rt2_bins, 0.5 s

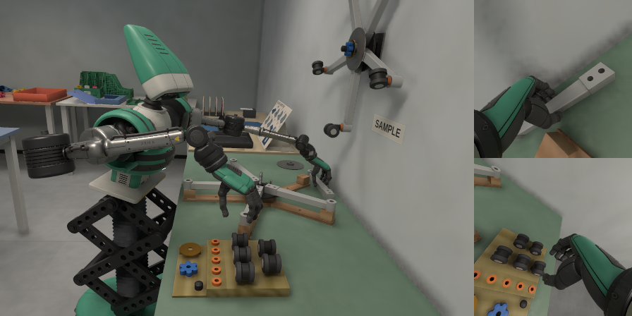R 478 -399 207, 1 0 -100, 99 10 1, 44, tips 15 17 124, 21 76 126, 4 76 125, -13 77 122, -27 79 109. L 750 353 18, 0 0 -100, -97 -24 0, 25, tips 16 -26 124, 21 -66 125, 4 -66 125, -12 -65 122, -28 -64 109. Base. Camera 583 -1126 590, -15 94 -31, 98 18 6

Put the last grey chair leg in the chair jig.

0 128 128 128 128 128 128 137 128 128 128 128 128 128 128 128 128 128 128 128 128 128 128 127 127 143 126 128 126 227 127 128 128 128 128 128 128 128 128 128 127 128 129 127 128 128 128 128
